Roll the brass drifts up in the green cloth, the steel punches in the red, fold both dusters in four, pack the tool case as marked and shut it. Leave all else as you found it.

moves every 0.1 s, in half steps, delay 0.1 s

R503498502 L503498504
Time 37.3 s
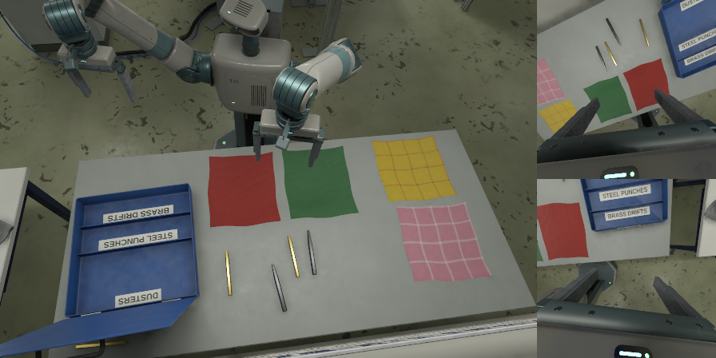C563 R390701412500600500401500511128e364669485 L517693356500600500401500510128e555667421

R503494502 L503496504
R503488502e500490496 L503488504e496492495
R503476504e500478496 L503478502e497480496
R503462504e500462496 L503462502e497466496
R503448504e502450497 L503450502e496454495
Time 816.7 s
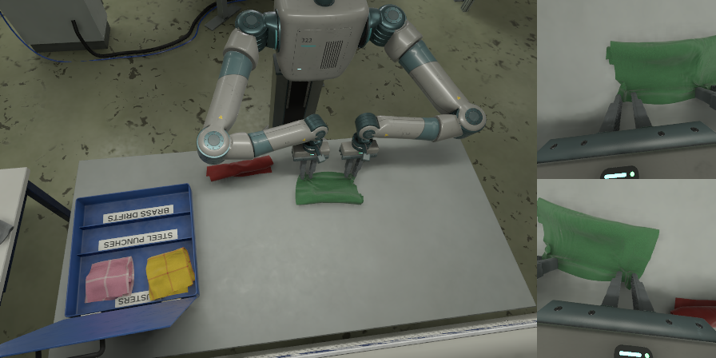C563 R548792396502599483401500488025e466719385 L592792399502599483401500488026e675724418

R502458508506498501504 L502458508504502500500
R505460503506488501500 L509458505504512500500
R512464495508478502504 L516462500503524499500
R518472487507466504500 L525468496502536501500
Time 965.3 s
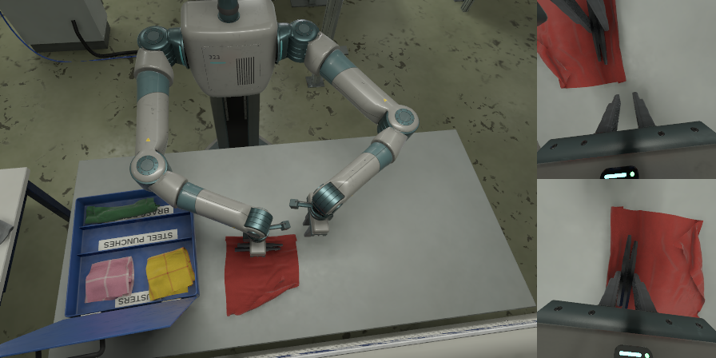C563 R502791322500600500504500400027e426715360 L544780337492600499493501600029e607709401

R506514481
R505512487500498500500
R502510492
R500504496
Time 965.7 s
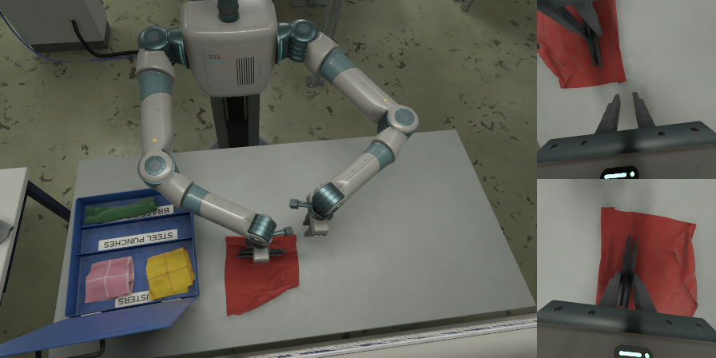C563 R503794318499600500505500400027e430716360 L544780337492600499493501600029e607709401

hold
hold
hold
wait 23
R498496503498500499510
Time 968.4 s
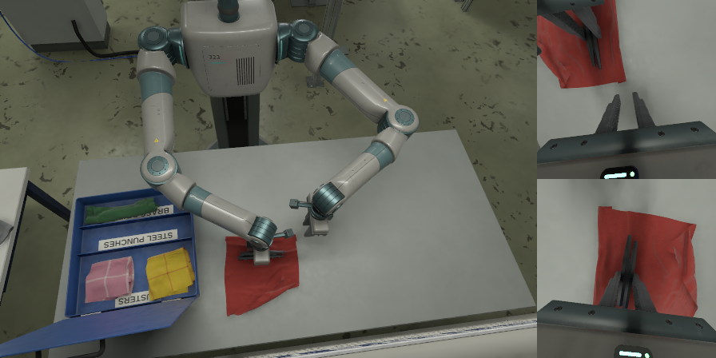C563 R503794318500600500506500400027e430717360 L544780337492600499493501600029e607709401

R498496503498500499505
hold
hold
R497498501500500500508
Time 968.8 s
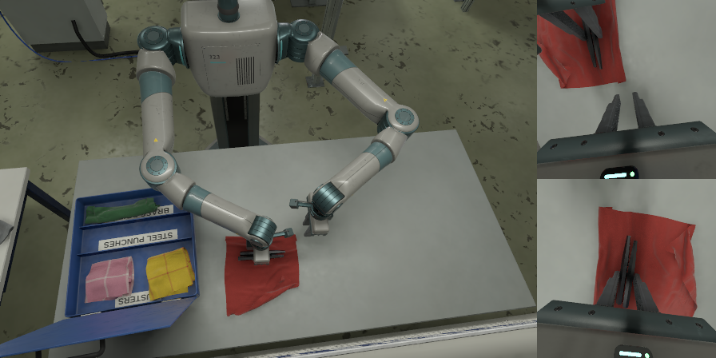C563 R504794318500600499506499400032e430717360 L544780337492600499493501600029e607709401

R497498501
hold
hold
hold
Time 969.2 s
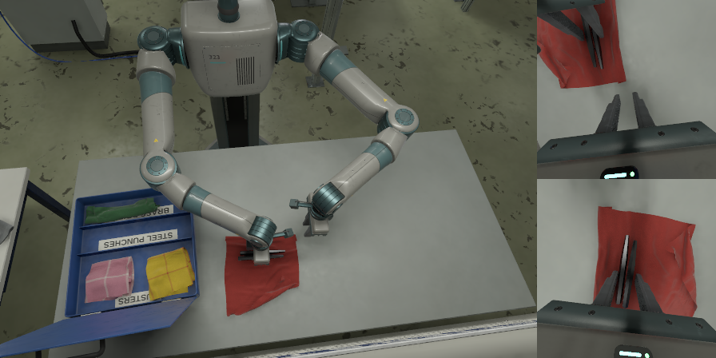C563 R503794318500600499506499400040e430717360 L544780337492600499493501600029e607709401

R498490503 L496498503
R498482503 L495498502
R497468505e501482498 L493498501502502501500
R494460506501500498500e497478496 L490498501
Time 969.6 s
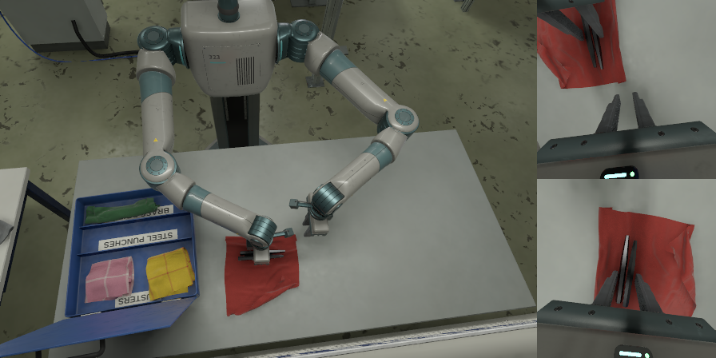C563 R503792318500600499506499400040e429716360 L543780337492600499494500600029e607709401

R482460515e478478495 L478502499501502498500
R469468526501500498495e458480493 L464508498
R453480538e439494494 L451514498501500494500
R444490547e429498495 L443518496499500493500
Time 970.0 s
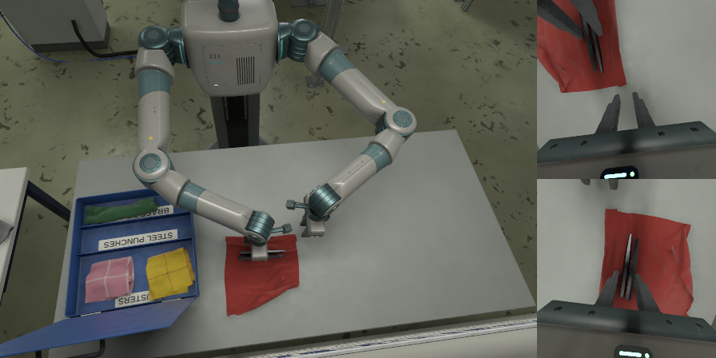C563 R500787321500600499506499400035e424712359 L540782337492600500494500600029e604709398

R438496553 L439520494500500491500
R436500553502500501495 L438522495500500491500
R436502553 L440524496500500491500
R438506553 L442526497499500493500e442508461
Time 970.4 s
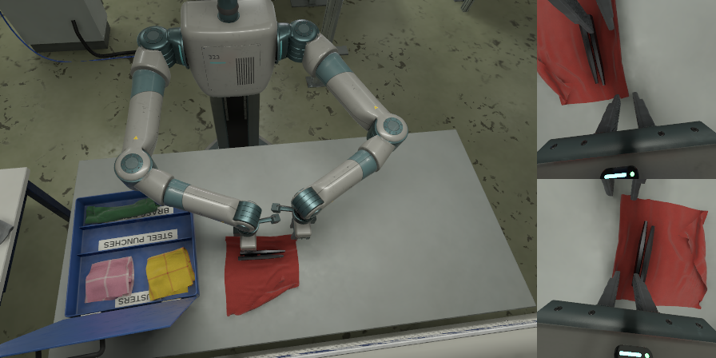C563 R491787328500600499506499400030e411712359 L531785336497600500494500600029e596711392

R449512542 L451528498
R464520532 L462530499500500496500
R478528520 L475532500
R489532512 L484534500
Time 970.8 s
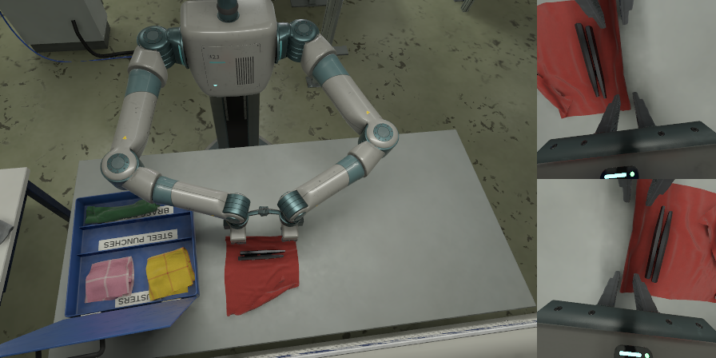C563 R485790333500600500506500400030e404714360 L524790335500600501494499600029e590712388

R494530506500500500500 L490530501
R496522503 L492522502
R496514503 L495512502
L496506503
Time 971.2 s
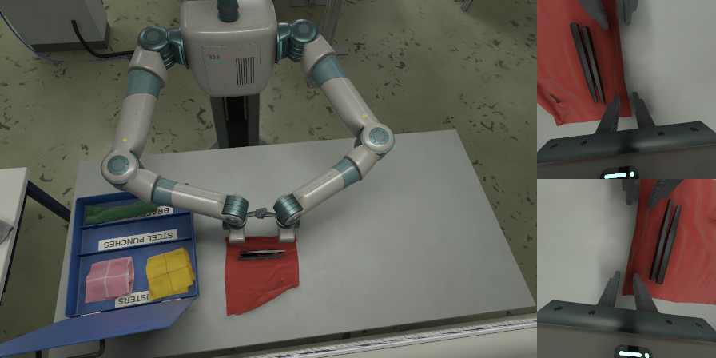C563 R484794334500600500506500400030e403716360 L523794335500600501494499600029e588714388

hold
hold
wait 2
R501500503 L499500502
R501504503 L499504502
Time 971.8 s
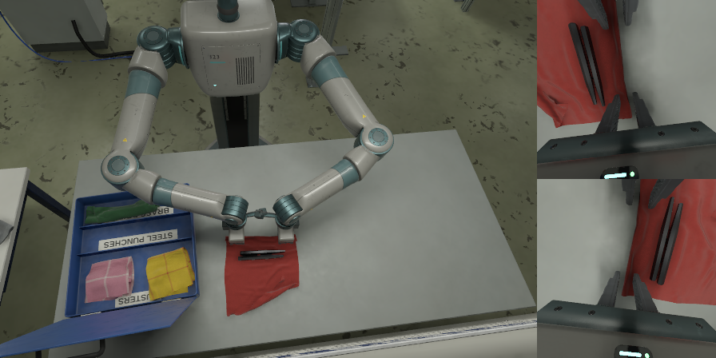C563 R484795334500600500506500400030e403717360 L523795335500600501494499600029e588715388

R501508503 L499508502
R499508502 L499510502
R499510502 L499510502
R499508502
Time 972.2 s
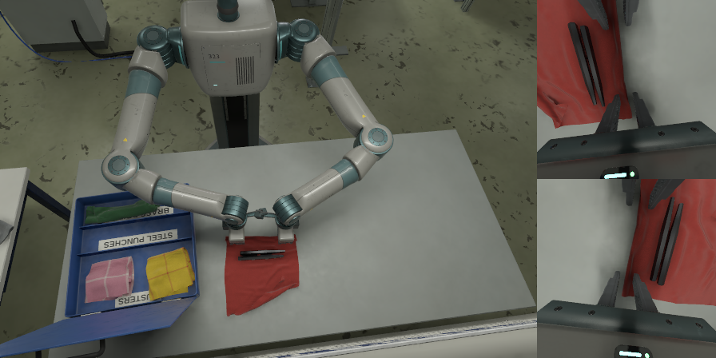C563 R484795334500600499506499400030e403717360 L523795335500600500494500600029e588715388

R500506500500500500494 L500508500500500500495
R499506497 L501506498
R499506497502500501494 L500506496502500501491
R498506495 L500506496
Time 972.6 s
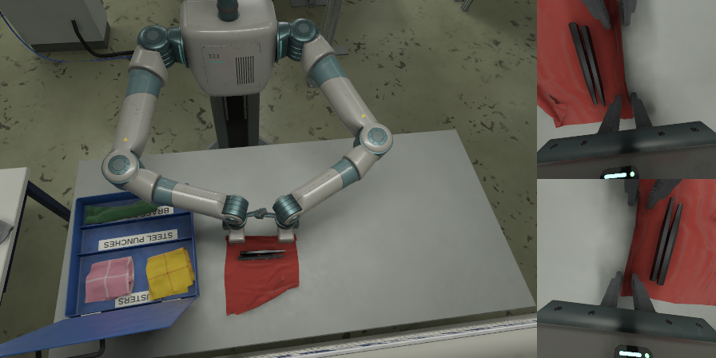C563 R484795334500600499506499400018e404717360 L523795335500600500494500600018e588715388

R498506495502500501495 L500506496502500501495
R499504493 L500506496
R498504492500500500494 L499504493500500500493
R500504488500500500494 L500504488500500500493
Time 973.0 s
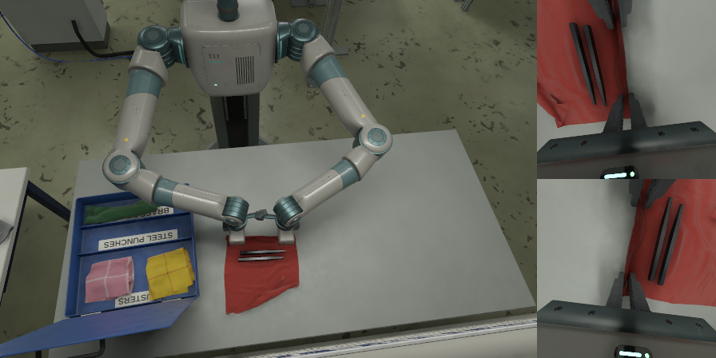C563 R484795333500600499506499400007e404717360 L523795334500600500494500600003e588715388

R498504487 L500506488500500500495
R499506490 L500504491
hold
hold
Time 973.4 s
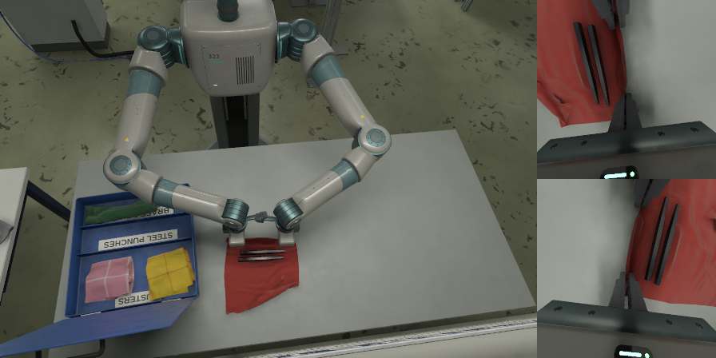C563 R484795331500600500506499400007e405717360 L523795332500600500494500600002e587715387

R498506499500500500500
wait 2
R496504503 L500504504
R497502505 L499502506
R495502509 L498500508
R495500513502500501500 L498498512
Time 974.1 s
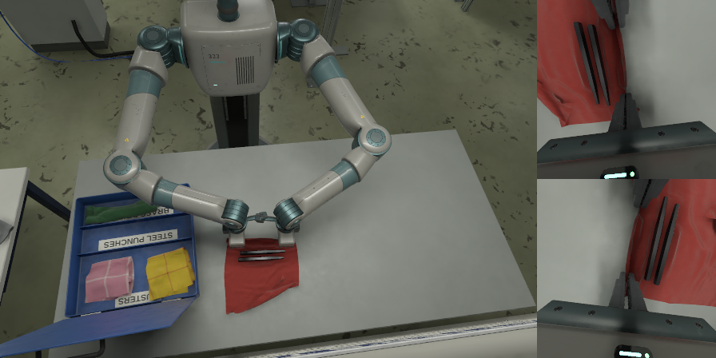C563 R484795331501600499506499400005e405717360 L523795332500600500494500600002e587715387

R493498517502500501495 L496496519501500498500
R492498523 L494496524
R492498527 L492496530
R489496533 L490496534
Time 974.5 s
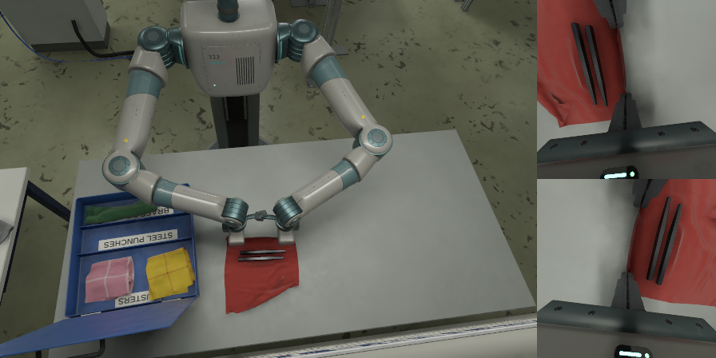C563 R484795333500600500506500400002e403717360 L522795334500600500494500600002e588715388

R489496535 L491496536500498500500
R488498537500498500500 L490496538
R487498539 L490496543
R486498545 L487498548500498500500
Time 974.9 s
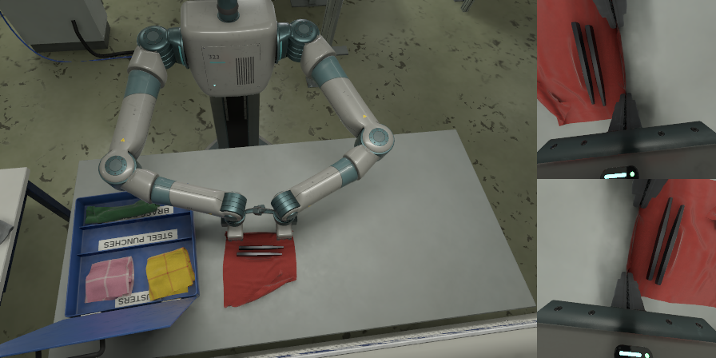C563 R482794338500600500506500400002e400717361 L521794340500600500493500600002e590716389

R484498549 L486498554
R485498556502498501500 L484498557
R484500557 L485498560500498500500
R484500557502498501500 L484498562
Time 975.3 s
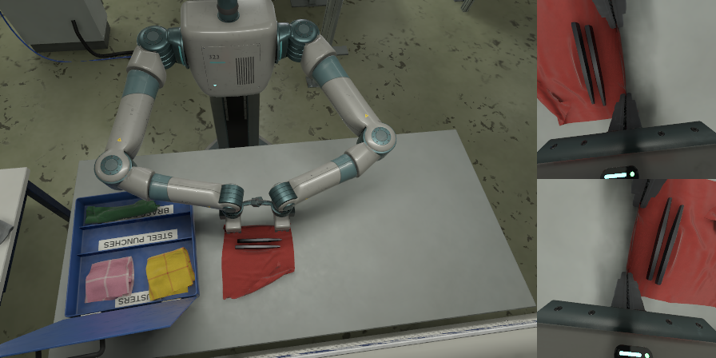C563 R480794345500600500507500400002e397718361 L519794347500600500493500600002e592716390

R484500557 L484498562e507498504
R484498557500496500500e482500504 L484498562501498498500e505500503
R483498559e483498502 L484498562e503502504
R481498558 L484498562501496498500e501508503
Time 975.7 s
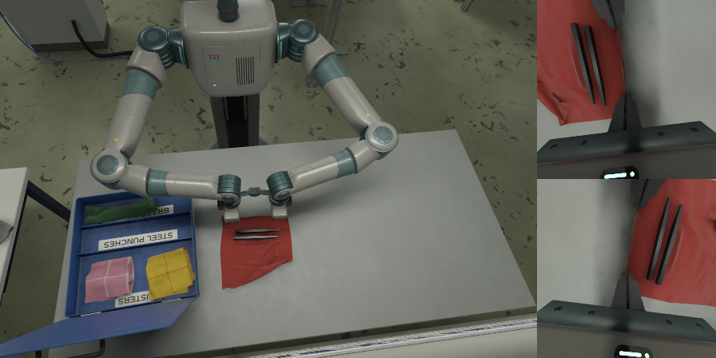C563 R478794353500600500509500400002e394718362 L517794356500600499492501600002e593716391

R483498559502498501500 L484498562e503510504
R484500557502498501500 L484500562502498501500e501508503
R484500557 L484500562502498501500
R484500557502498501500 L485500563
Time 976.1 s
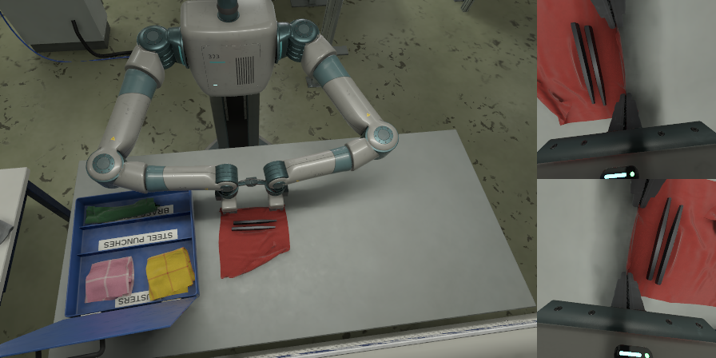C563 R476794362500600500510500400002e391719362 L514794365501600500490500600002e594717392

R483498559 L484498562
R483498559500498500500 L484498562502498501500
R483498559500498500500 L484498562
R485500556500496500500 L485498560
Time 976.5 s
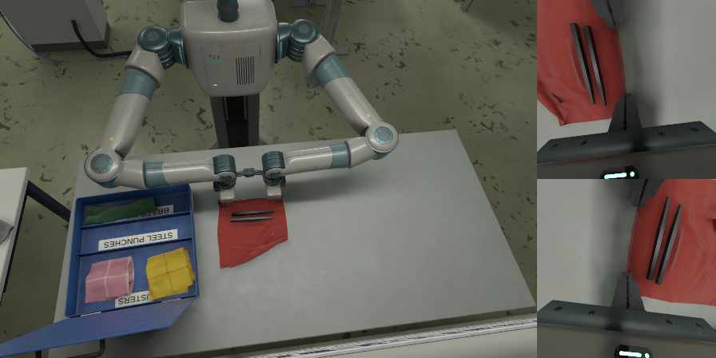C563 R474794370500600500511500401002e389720363 L512794374500600500489500599002e594719392

R487500548 L487498552501498498500
R490500538 L490498543
R493498526
hold
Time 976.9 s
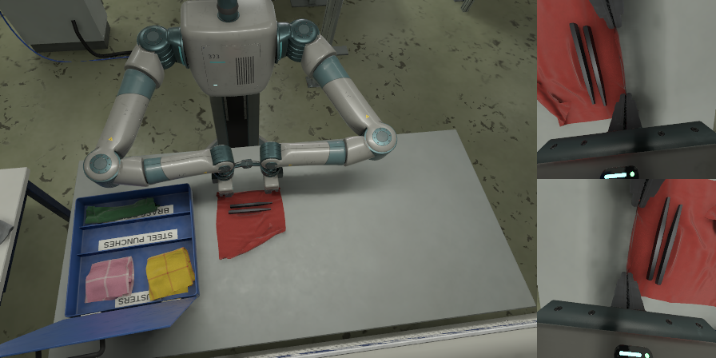C563 R472794377500600500512500401002e388721364 L510794382500600500488500599002e593720392

hold
hold
hold
R499494502506500501500 L498492503504500500500
R499488502512500502500 L499486502512498502500
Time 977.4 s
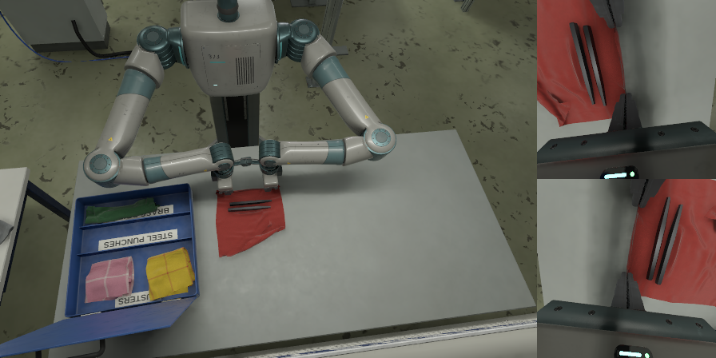C563 R472794378500600500512500401002e388721364 L510794383501600501488499599002e593720392

R499478497523500504500 L498478499520498505500
R501472494529500505500 L500472496527498506500
R502468488534500505500 L501468489531500506500
R503468486536500506500 L502468485536500506500
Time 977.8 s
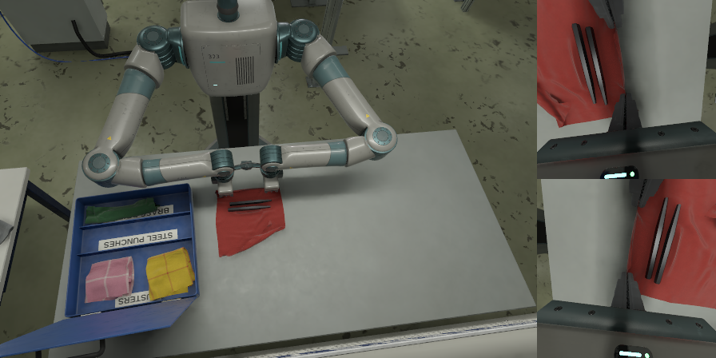C563 R472791377498599514512514402002e389719363 L510791382498599513488487598002e593718392

R504470481537500504500 L502470480536500506500
R505476480537500504500 L500474479537500504500
R505480475537500504500 L502478476537500504500
R504482472535500503500 L503482474537500504500
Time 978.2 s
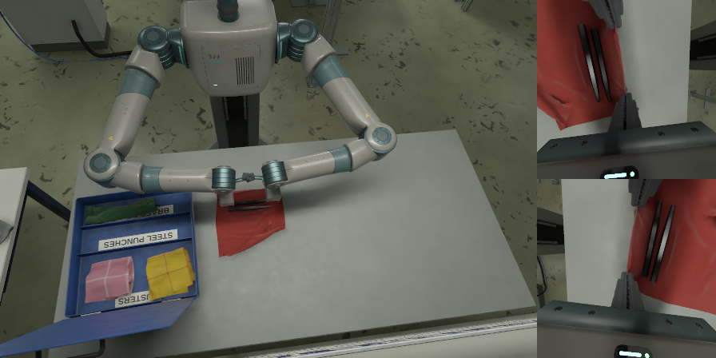C563 R472787374495594533511533406002e391719363 L510787379496595532488468594002e591718390

R502486471535500503500 L504486472537500504500
R503490470535500503500 L503490470534500505500e462508479
R504496468535500503500 L504494468534500505500
R503500465534500505500 L503498465532500504500
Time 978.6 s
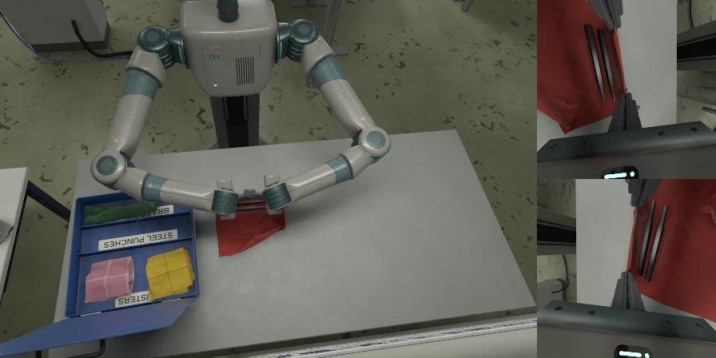C563 R473786369494587550510550414002e396721362 L511785374494587549489451586002e586719387

R504504463532500504500 L504504463532500504500
R503506465530500503500e566512493 L504506463530500503500
R505508466529500505500e569506495 L503508465530500503500e435512473
R503510465528500504500e577496493 L502510467529500505500e430502470
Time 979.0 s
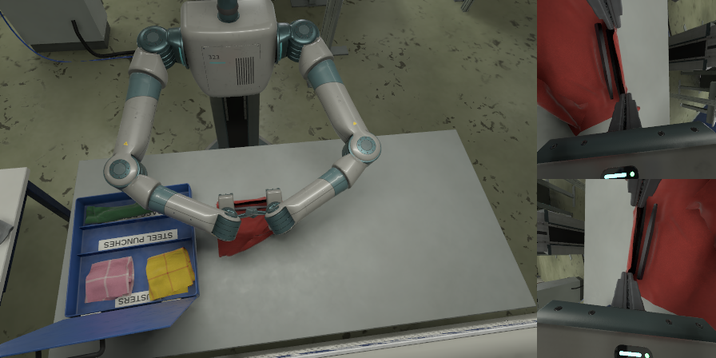C563 R473787363492576564509565424002e405723361 L512786368492577563490436576002e578722384

R504510463526500503500e584494494 L503512465528500504500e425494467
R504512463523500504500e586494498 L506512464523500504500e422492468
R503510470519500504500e580500501 L504510468518500501500
R504508477512500502500e564506504 L504506477512500500500
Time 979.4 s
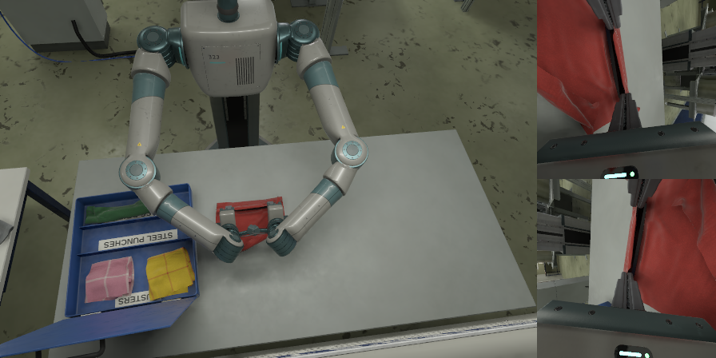C563 R474789358491567574508575434002e416722360 L512788362490567573492426567002e568721380

R501502487e545508502 L501502487507500499500
Re527506501
hold
hold
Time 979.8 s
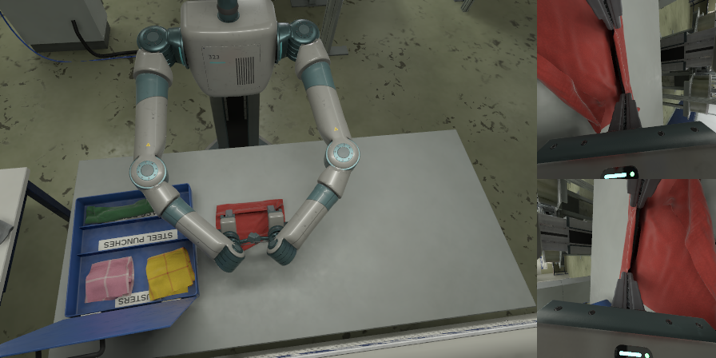C563 R474789356490564576508576436002e420723361 L512789360490565576492424564002e564721379

hold
hold
R501498503501500498510 L501500503502502501510
R501498503503500499518 L502500501502502501518e482496495
R502498501 L501500498
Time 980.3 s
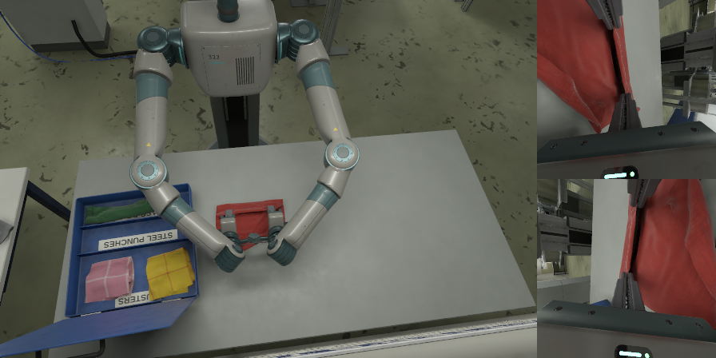C563 R474789356490564576508577436020e420723361 L513789360490565576492424564020e563721378

R502498497500502500512 L501500494500500500512
R500498491 L501498489
R501494487500500500506 L503496486500500500506
R501488482 L502488480
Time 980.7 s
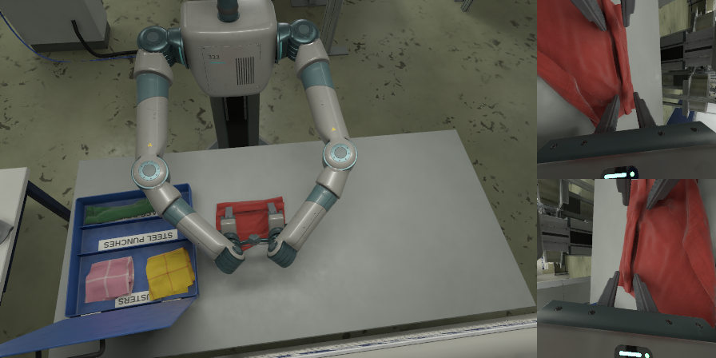C563 R475789354491564576507577436038e422723361 L513789359491564576492423564038e562720378

R502484480 L503484479
R502484485 L502484485
hold
hold
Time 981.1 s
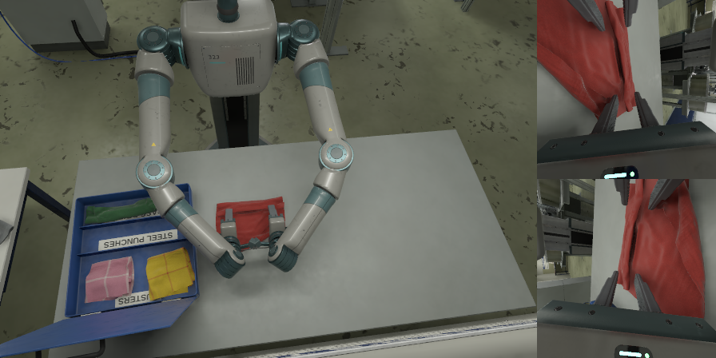C563 R475787351491563577508577437038e425722361 L513787356490564576493423563038e559720377

hold
hold
hold
R496492503491500500500 L499492502494500499500
R493484501483500497500 L497486501488500498500
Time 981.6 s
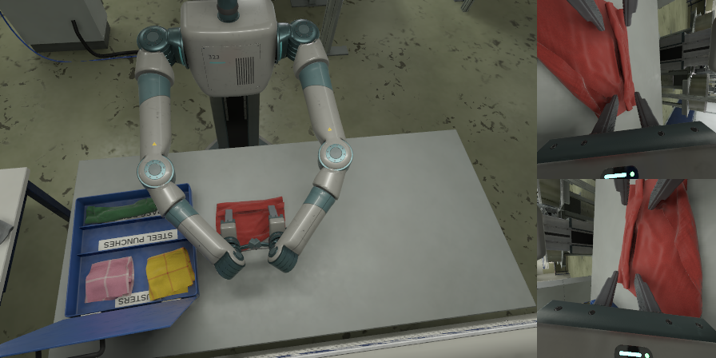C563 R475787351491564577508577437038e425722361 L513787356491564576493423564038e559720377

R488470500471500495500 L495476502477500496500
R484460500462500495503e410436489 L494470503470500497503
R482456504456502493500e403426489 L491468504465500497500
R481456505454502493500e406428496 L488470505463500496505e551446508
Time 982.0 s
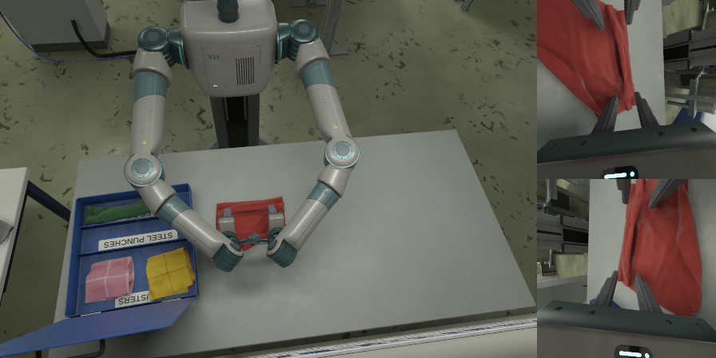C563 R474783351492575566509567426041e412713359 L513784355492572569492431572041e567713378

R482466508454502493500 L483478509463498496500e543450508
R483474506454500493500 L478486511463498496500
R484480507453500494500 L475494516465498497500
R486484508453500494504 L471498518465500497505
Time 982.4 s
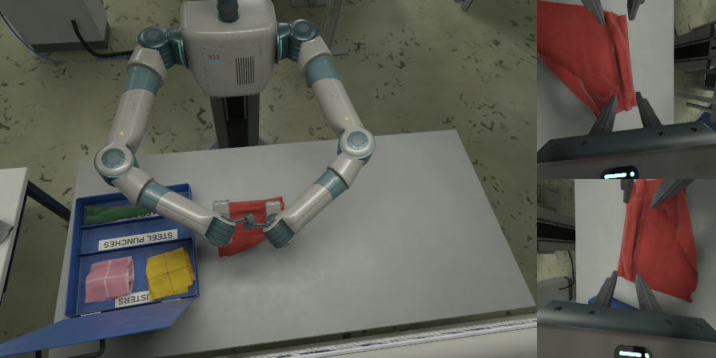C563 R471778351494589546511546412041e398704359 L510781356494584553490447584043e574706380

R487486511453500494500 L469502522465500497500
R486488513454500493500 L467502523463500496500
R486488513454500493500 L467504523463500496500
R486488513454500493503 L468502521463500497504
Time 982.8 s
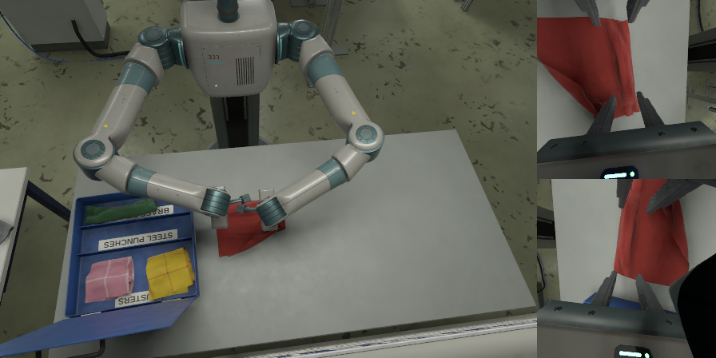C563 R469777352497598522512522403045e389698361 L506782359496593536489463592048e578701381

R486486513453500494500e461464513 L468502521463500497500
R486486513453500494500 L467502523464500498503e502472501
R488484514453500494500 L467502523463500496500e490470497
R488484514456500493500 L468500521465500497500e487474495
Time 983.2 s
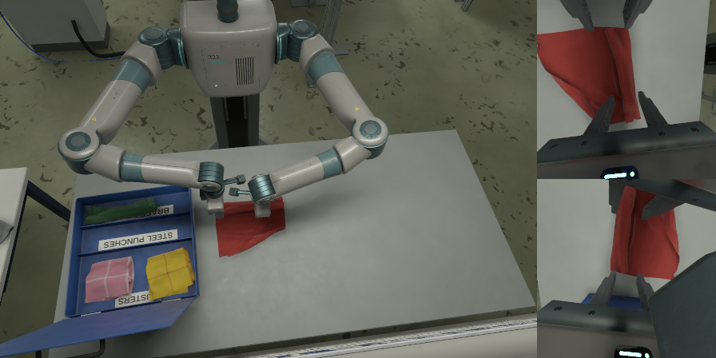C563 R466775354500600497512497401048e383693363 L501782362498598518488482598055e579697382

R489486512462500495500 L471500518470500497500
R491488509471500495503 L476498514476500498500
R494492506481500496500
hold
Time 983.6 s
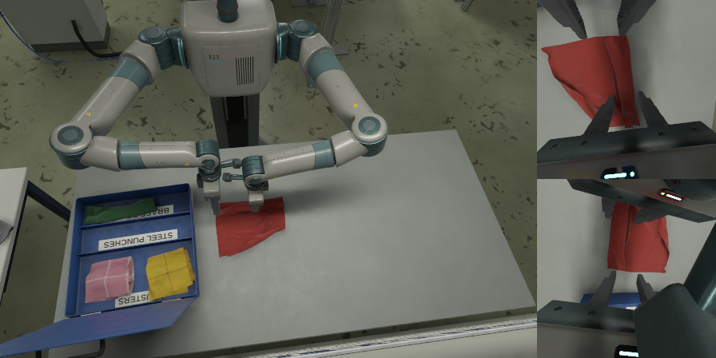C563 R465773355503597477511477403051e380691364 L496783364500600502488498599055e577694381

R501498503496500500500
R501498503
hold
hold
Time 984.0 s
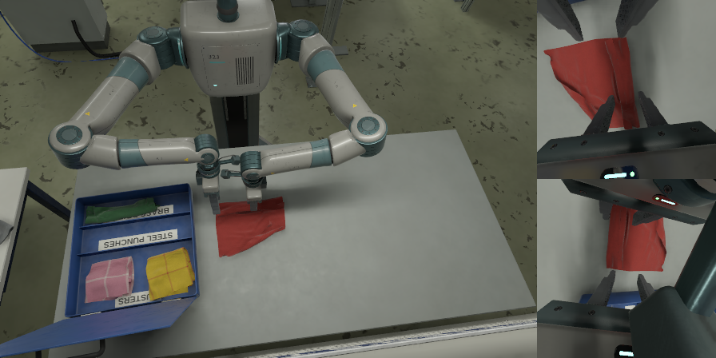C563 R465773355503597474511474404051e380691364 L496783365500600500488500599055e577694381

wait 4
R503498504 L502500501
hold
hold
hold
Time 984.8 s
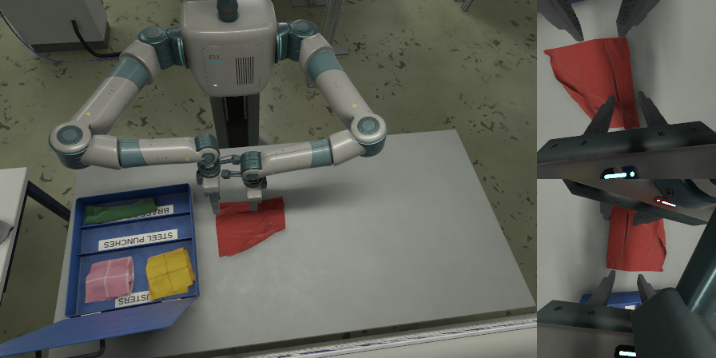C563 R465773356503597474511474404051e380691364 L496783365500600500488500599055e577694381

L501498503
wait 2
L500508504494500499497
L502520505486500497493
L501534507479500497500
L500540509474500497500
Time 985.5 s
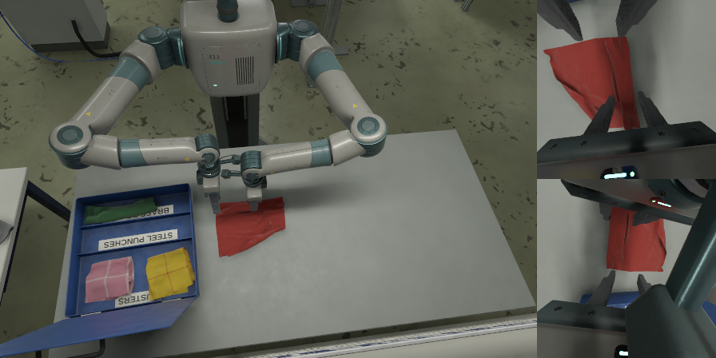C563 R465773356503597474511474404051e380691364 L496785365501600497488504599055e576695381

L498538508479500497500
L499532506
L498524503
L501522503
